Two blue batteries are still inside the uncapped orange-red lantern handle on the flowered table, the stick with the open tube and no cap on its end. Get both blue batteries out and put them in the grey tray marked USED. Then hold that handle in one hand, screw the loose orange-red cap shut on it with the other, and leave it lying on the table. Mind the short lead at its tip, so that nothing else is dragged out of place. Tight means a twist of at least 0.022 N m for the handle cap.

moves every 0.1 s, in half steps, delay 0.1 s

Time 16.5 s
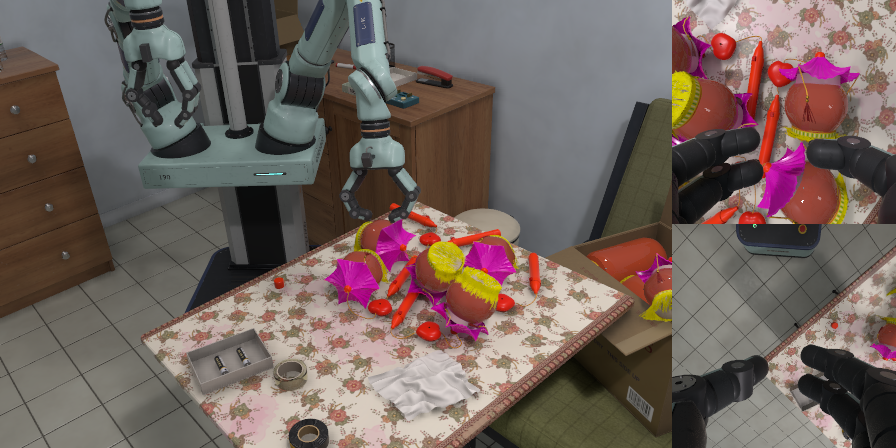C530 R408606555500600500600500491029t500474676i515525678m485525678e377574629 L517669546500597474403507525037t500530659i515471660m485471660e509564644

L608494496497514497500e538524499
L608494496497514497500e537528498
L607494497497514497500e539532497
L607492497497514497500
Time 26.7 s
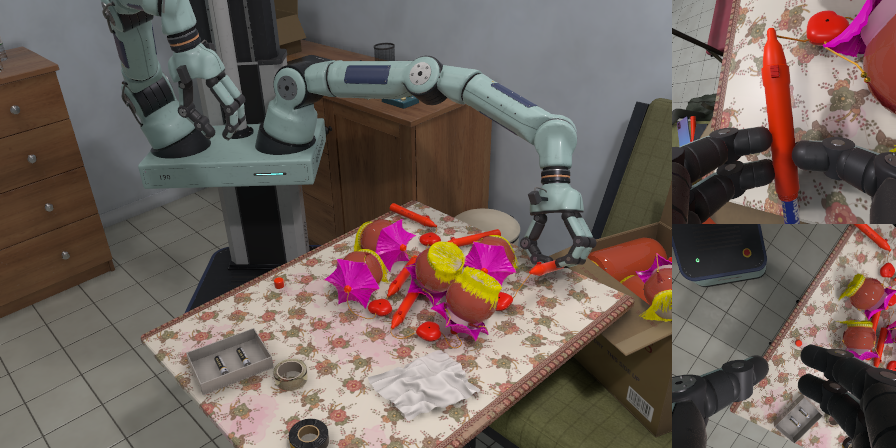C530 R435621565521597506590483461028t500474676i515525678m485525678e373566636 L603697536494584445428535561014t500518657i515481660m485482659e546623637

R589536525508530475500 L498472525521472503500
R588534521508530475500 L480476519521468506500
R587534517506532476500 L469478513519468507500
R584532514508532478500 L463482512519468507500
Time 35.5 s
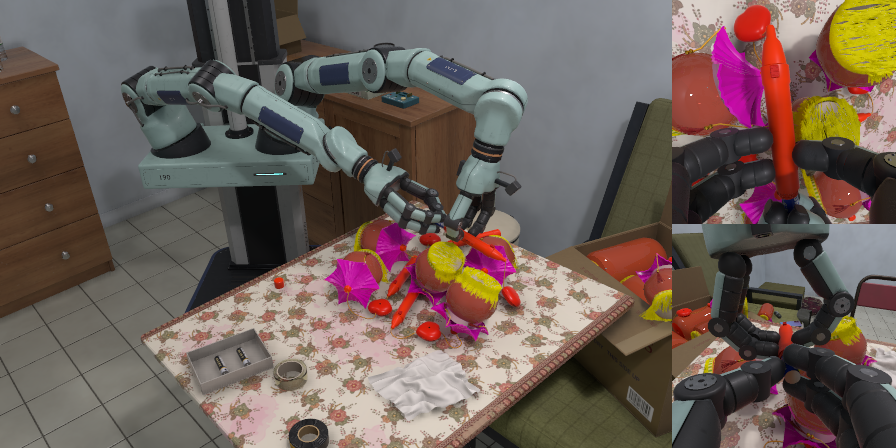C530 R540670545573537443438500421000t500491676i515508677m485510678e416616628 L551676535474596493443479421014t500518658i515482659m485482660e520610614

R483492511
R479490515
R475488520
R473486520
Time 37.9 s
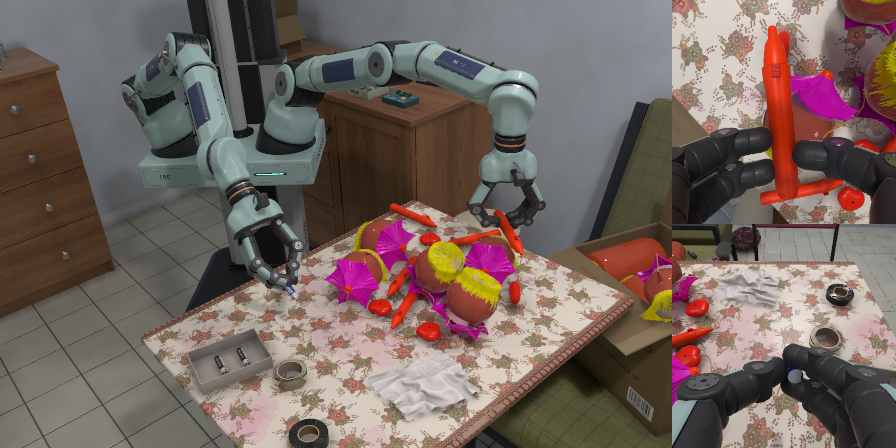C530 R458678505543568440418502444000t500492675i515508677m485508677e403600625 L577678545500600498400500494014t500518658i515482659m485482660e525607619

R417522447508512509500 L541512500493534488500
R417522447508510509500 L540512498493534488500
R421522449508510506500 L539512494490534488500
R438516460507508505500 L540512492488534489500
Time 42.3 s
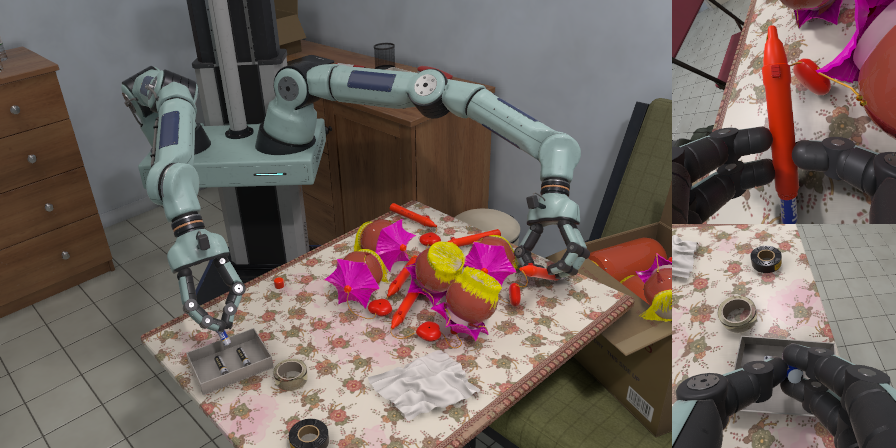C530 R432685488530576443412500453000t500493675i515508677m485508677e395616614 L596701530478569431430539560014t500518658i515481659m485482660e549635639

R500506503
R499514506
R502526509
R505536512500502500500
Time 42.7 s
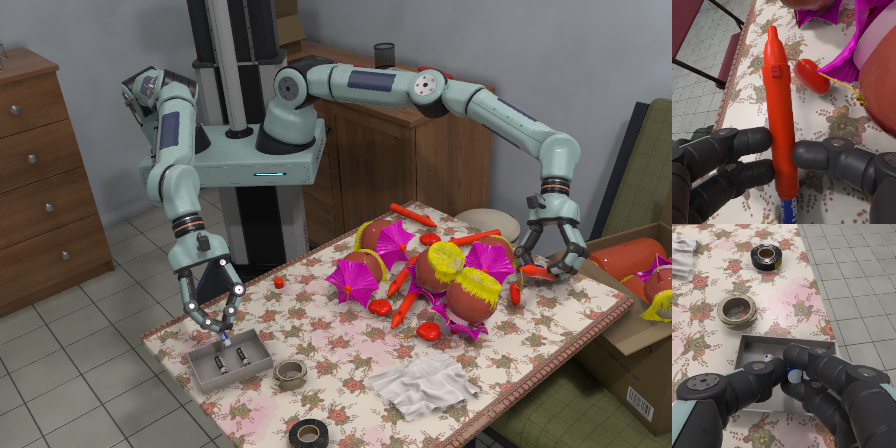C530 R432687489530576443412500453000t500493675i515508677m485508677e395615614 L596701530478569431430539560014t500518658i515481659m485482660e549635639

R503540510
R502538509
R501530504
R500522503
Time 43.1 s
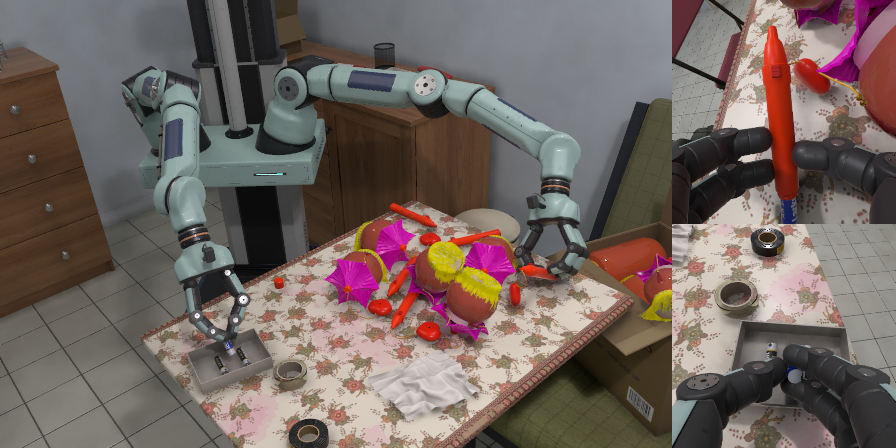C530 R433696491530577443411500454000t500493675i515508677m485508677e397617614 L596701530478569431430539560014t500518658i515481659m485482660e549635639

R501514502
R500508500i500493497m500494497
Rt500502498i500499499m500499499
Rt500490500i500510500m500510500
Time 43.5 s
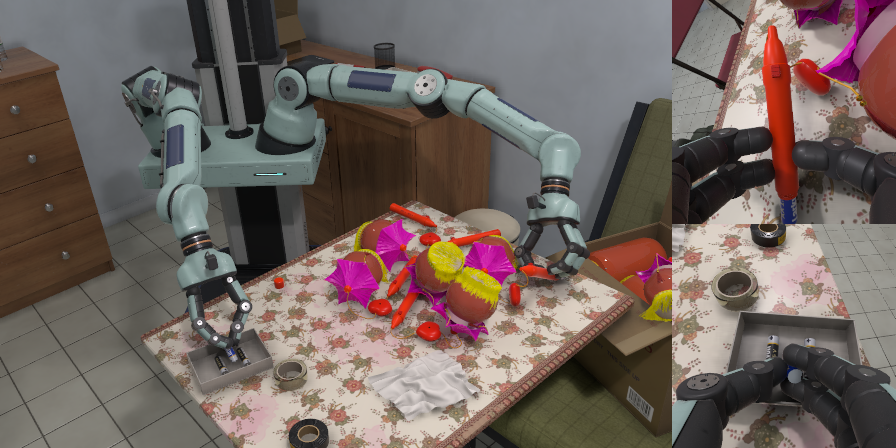C530 R433698491530576443411500454000t500492675i515508677m485507677e397618614 L596701530478569431430539560014t500518658i515481659m485482660e549635639

Rt500485501i500514501m500514501
Rt500481502i500516501m500516502
Rt500487501i500515500m500516501
Rt500494500i500511500m500512500
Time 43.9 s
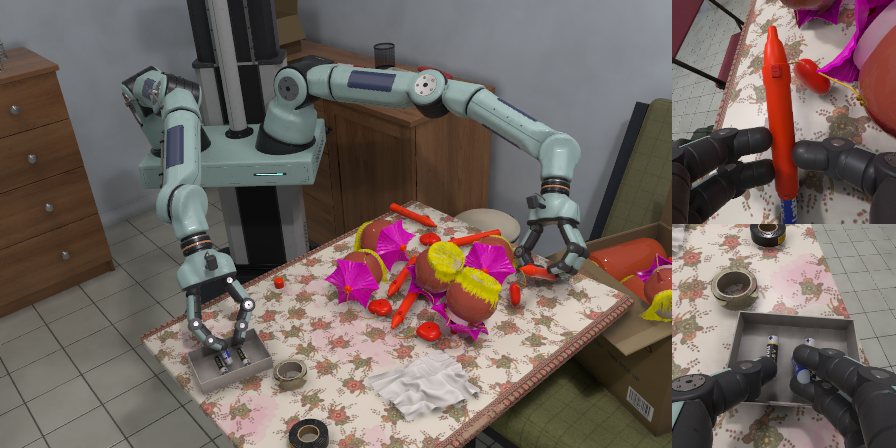C530 R433698491530576443411500454022t500477677i515522678m485521678e396618614 L596701530478569431430539560014t500518658i515481659m485482660e549635639

Ri500508500m500509500
hold
Ri500501500
Ri500499500m500500501
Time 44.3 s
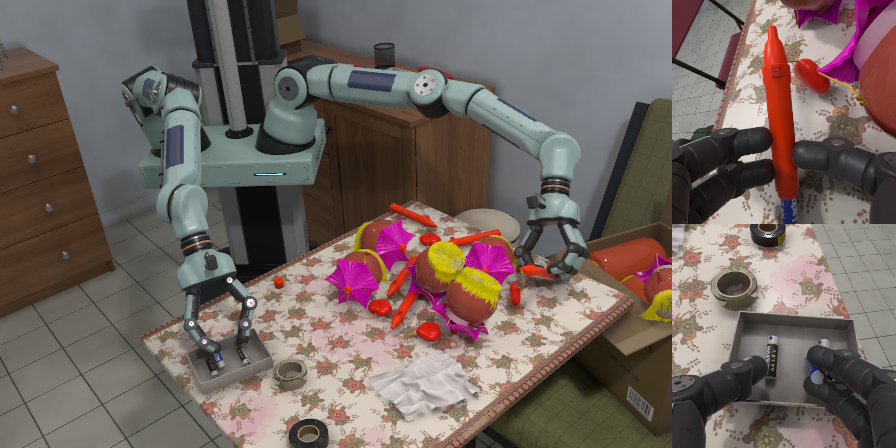C530 R433698491530576443411500454035t500473676i515531678m485531678e396618614 L596701530478569431430539560014t500518658i515481659m485482660e549635639

Ri500497500m500499500
Ri500496500m500497500
Ri500495500m500497500
Ri500495500m500497500
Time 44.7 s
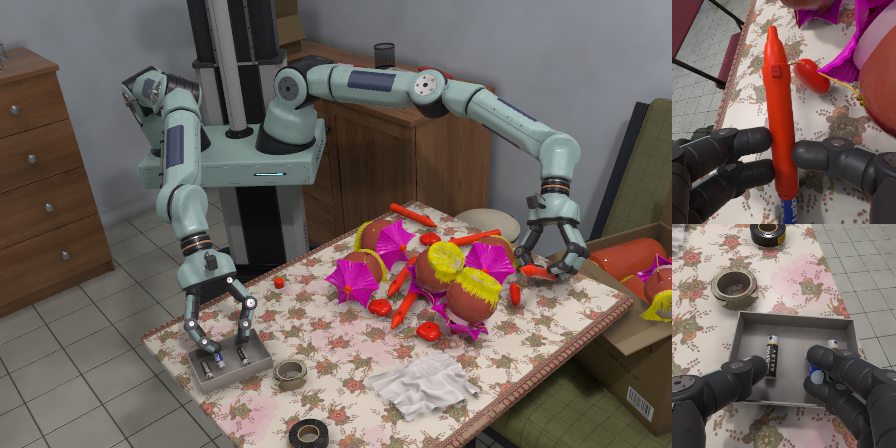C530 R433698491530576443411500454034t500473676i515529678m485529678e396618614 L596701530478569431430539560014t500518658i515481659m485482660e549635639

Ri500496500m500497500
Ri500497500
Rm500498501
Ri500498500
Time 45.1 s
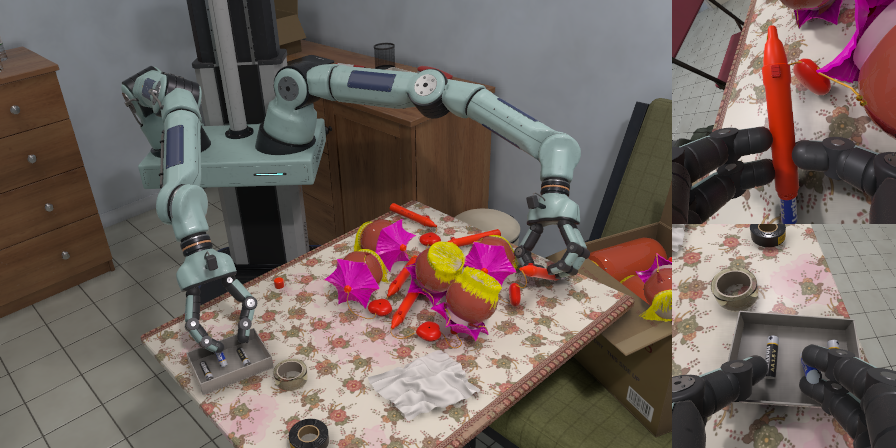C530 R433698491530576443411500454030t500473676i515525678m485526678e396618614 L596701530478569431430539560014t500518658i515481659m485482660e549635639

hold
hold
Rm500501500
R502498499500504497500
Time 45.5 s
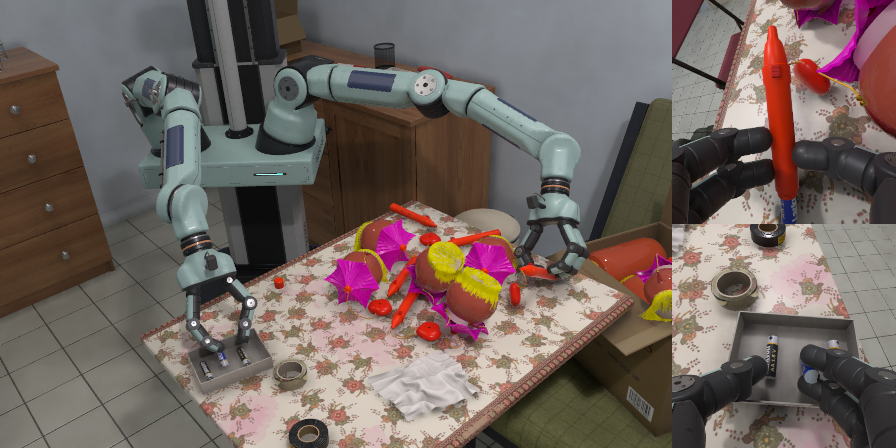C530 R433698491530576443411500454029t500473676i515524678m485524679e396618614 L596701530478569431430539560014t500518658i515481659m485482660e549635639

R503496495498508491500i500500499 Li500509496m500510495
R511496488494510487500
R514500483491516479500i500501499
R516506482491518476500i500501500
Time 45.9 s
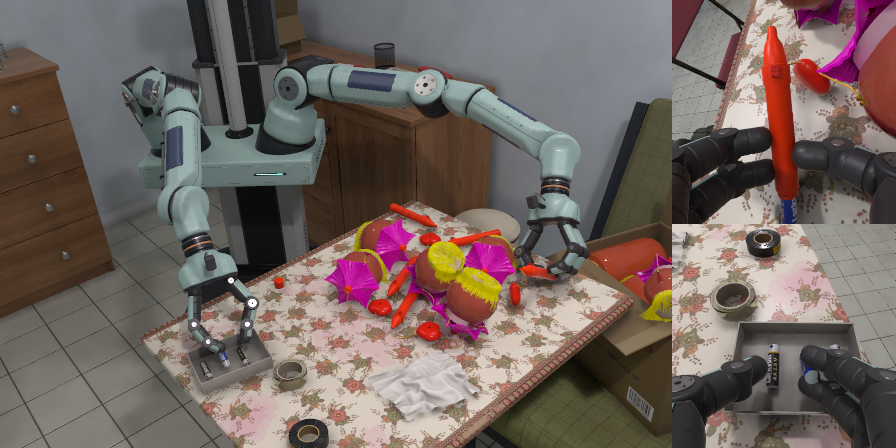C530 R435698489532571438408507461029t500473676i515525678m485525679e396618614 L596701530478569431430539560014t500518658i515481659m485482660e549635639

R511508485493514479500m500501499
R508506491494508487500
R503502495498504494500
R500500500499502498500m500501500
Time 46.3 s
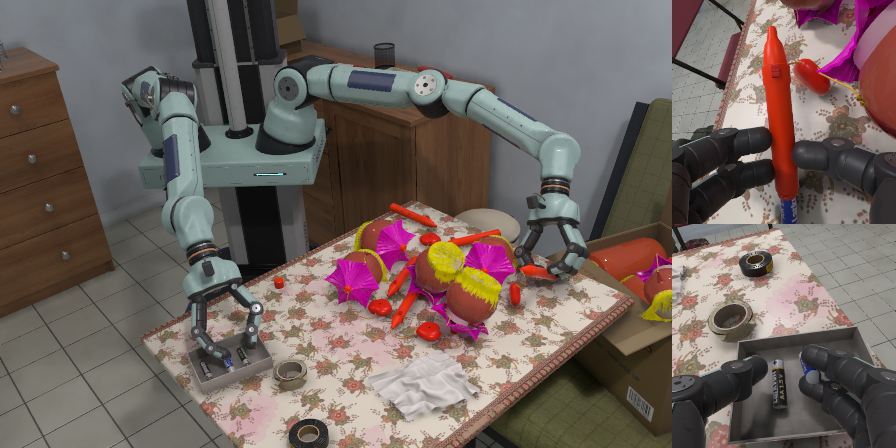C530 R437699486534566433407516467030t500473676i515525678m485526678e394619613 L596701530478569431430539560014t500518658i515481659m485482660e549635639

R500500500
R500498500
hold
hold
hold
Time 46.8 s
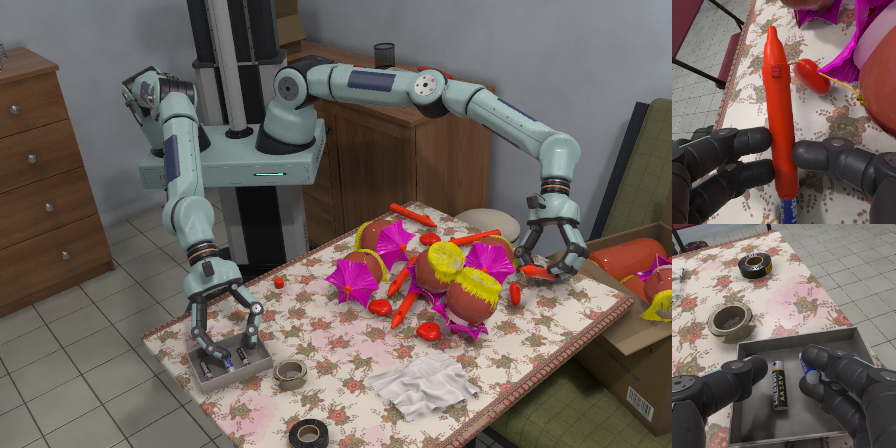C530 R437699486534565433407516468030t500473676i515525678m485526678e394619613 L596701530478569431430539560014t500518658i515481659m485482660e549635639

Ri500501501
R500502500m500500501
R500504500
R498508501
R498508501
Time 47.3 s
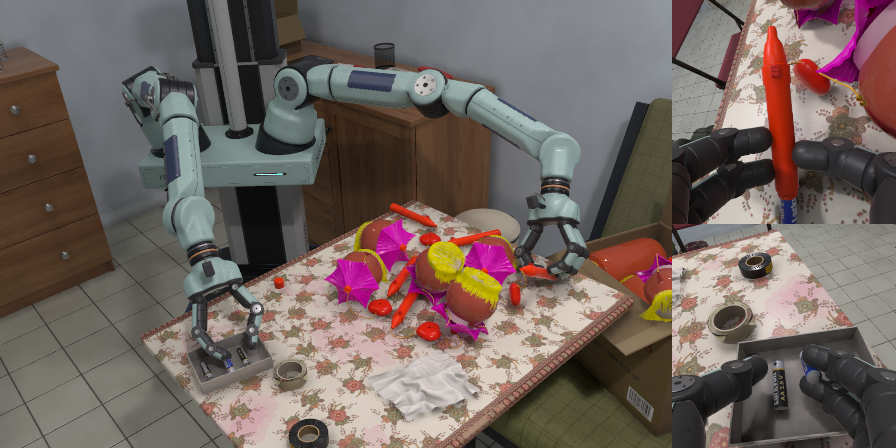C530 R437699486534565433407515467030t500473676i515526678m485526679e394619613 L596701530478569431430539560014t500518658i515481659m485482660e549635639

R499508498
R499508498
R500510500
R498512501i500501500m500499499
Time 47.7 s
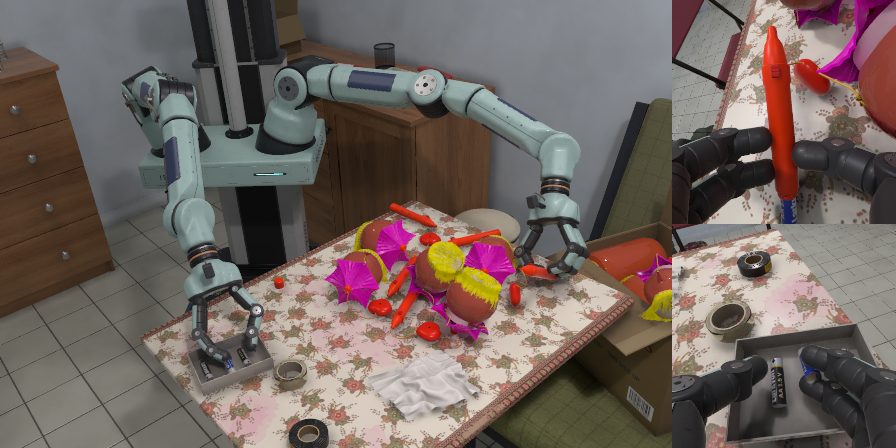C530 R437700486534565432407515467030t500473676i515525678m485526679e394619613 L596701530478569431430539560014t500518658i515481659m485482660e549635639

R501514502 L499500498
R500500500 L500500500
Ri500503501 L500500500
hold
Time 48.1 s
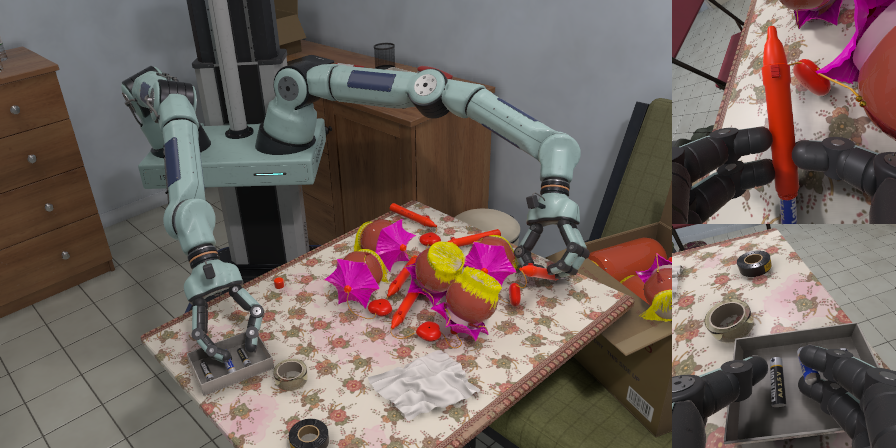C530 R437700486534565432407515467029t500473676i515524677m485525678e394619613 L596701530478569431430539560014t500518658i515481659m485482660e549635640

Ri500503502
hold
Ri500503502
hold
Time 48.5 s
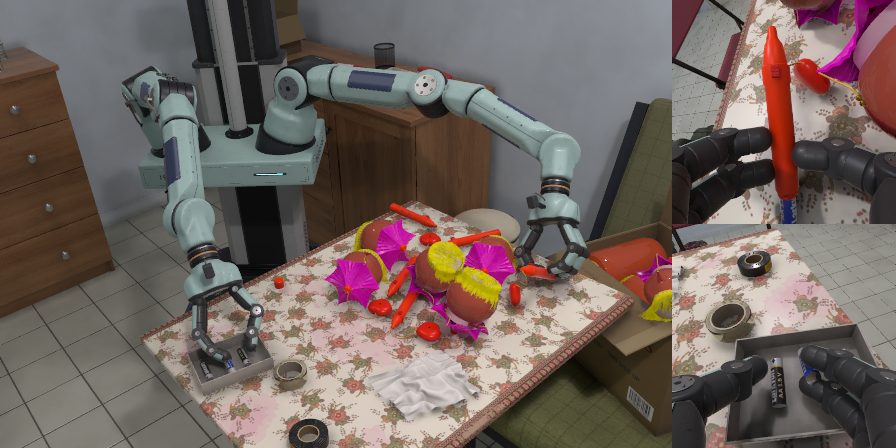C530 R437700486534565432407515467029t500473676i515525678m485526678e394619613 L596701530478569431430539560014t500518658i515481659m485482660e549635639

Ri500504501
hold
hold
R498506501
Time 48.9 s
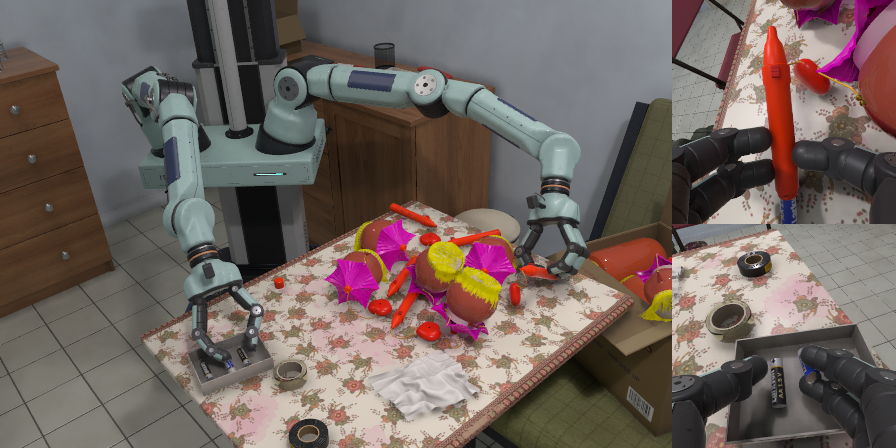C530 R437700486534565432407515467030t500473676i515525678m485526678e394619613 L596701530478569431430539560014t500518658i515481659m485482660e549635639

R500508503
hold
R500506500
Rt500501500i500501501m500498500
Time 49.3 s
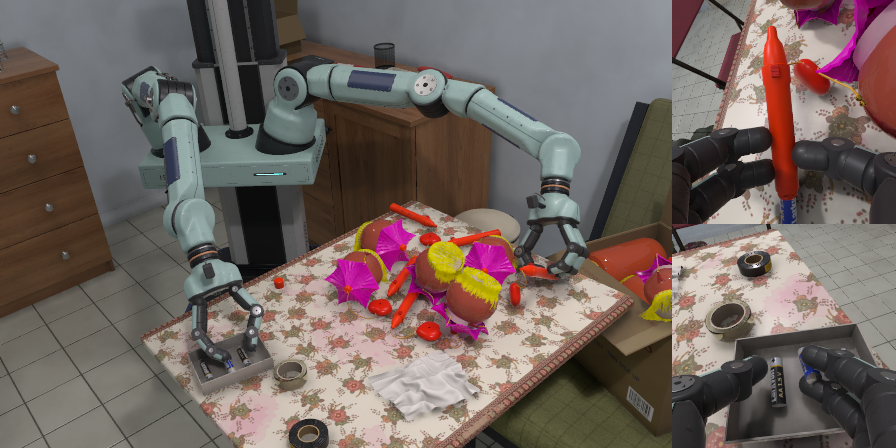C530 R437700486534565432407515467030t500473676i515525678m485526678e394619613 L596701530478569431430539560014t500518658i515481659m485482660e549635639

Rt500504500i500496500m500495500
hold
R501506502t500504501i500496501m500494500
Rt500504501i500496501m500494500
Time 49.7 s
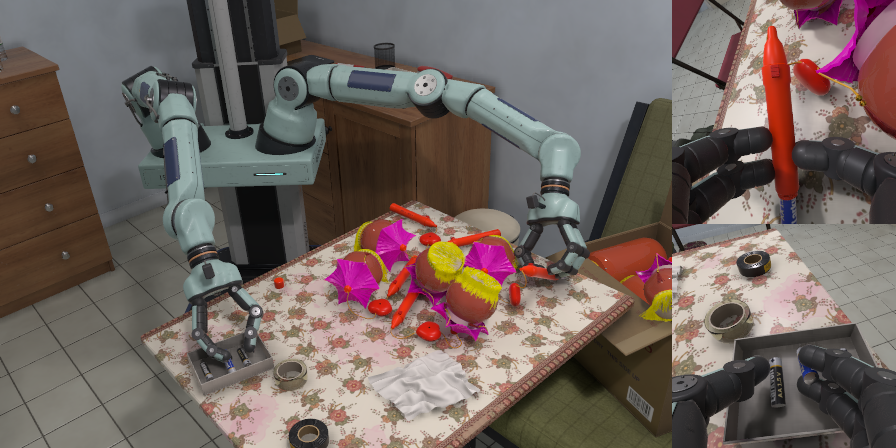C530 R437700486534565432407515468023t500477676i515521677m485523678e394620613 L596701530478569431430539560014t500518658i515481659m485482660e549635639

Rt500504500m500494499
Rt500506499i500496500m500493499
Rt500506499i500496500m500493499
Rt500505500i500496500
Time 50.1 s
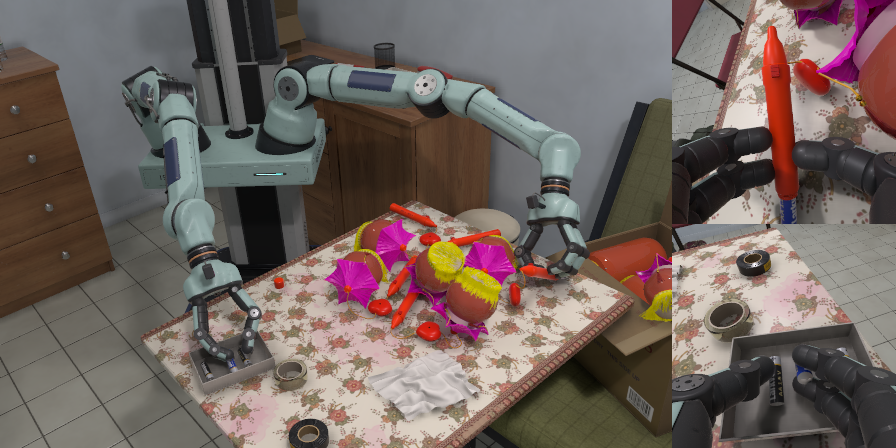C530 R437700486534565432407515468013t500482676i515515677m485518679e394620613 L596701530478569431430539560014t500518658i515481659m485482660e549635639

Rt500504501i500497501m500494500
Rt500504501i500497501m500494500
Rt500505500i500497501m500494500
Rt500505500i500496501m500493499
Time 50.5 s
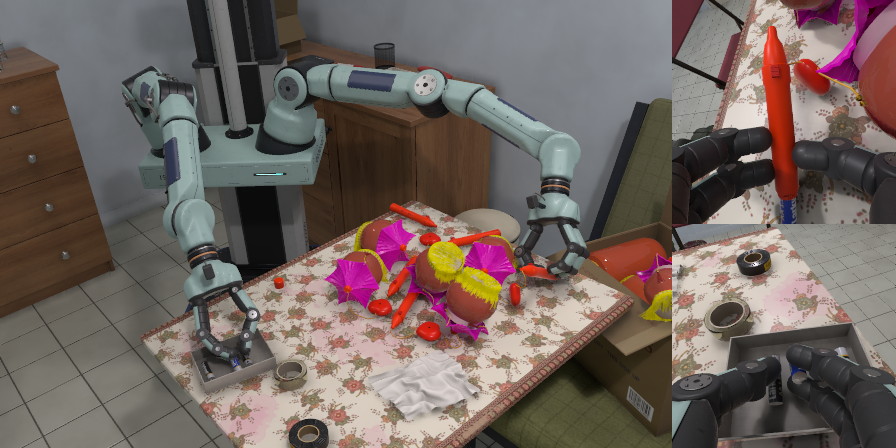C530 R437701486534565433407515467002t500487677i515510677m485513679e394620613 L596701530478569431430539560014t500518658i515481659m485482660e549635639

Rt500503499i500499500m500496498
Rt500505498i500499499m500495498
Ri500499499m500495498
hold
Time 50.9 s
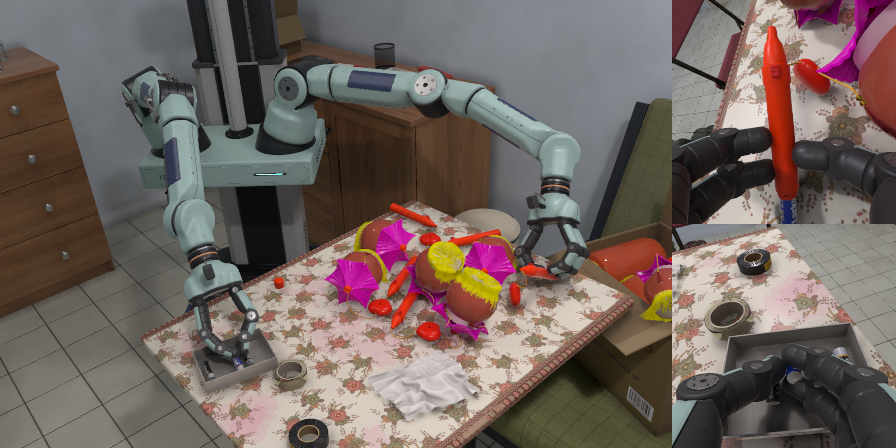C530 R437701486534565433407515467000t500491676i515507677m485510678e394620612 L596701530478569431430539560014t500518658i515481659m485482660e549635639

hold
hold
hold
hold
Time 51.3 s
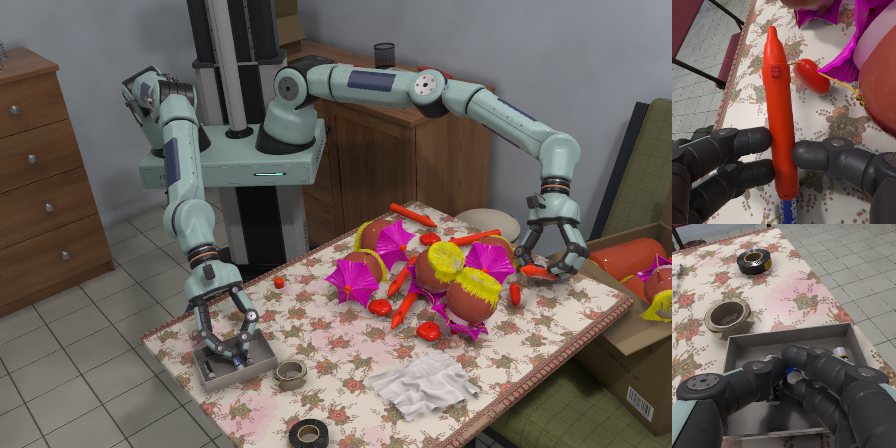C530 R437701486534566433407515467000t500491676i515507677m485509678e394620613 L596701530478569431430539560014t500518658i515481659m485482660e549635639

hold
hold
hold
hold
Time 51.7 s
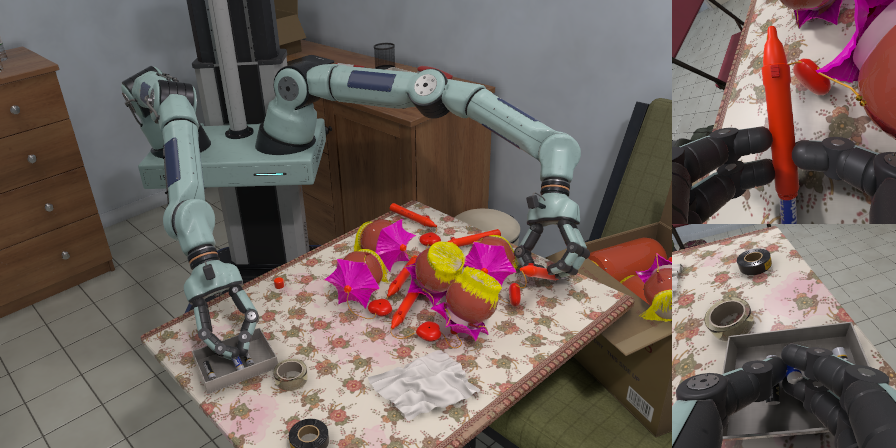C530 R437701486534566433407515467000t500491676i515507677m485509678e394620613 L596701530478569431430539560014t500518658i515481659m485482660e549635639

hold
R500502500i500499500
R500506500t500503499m500496499
R500508500i500500501m500497499
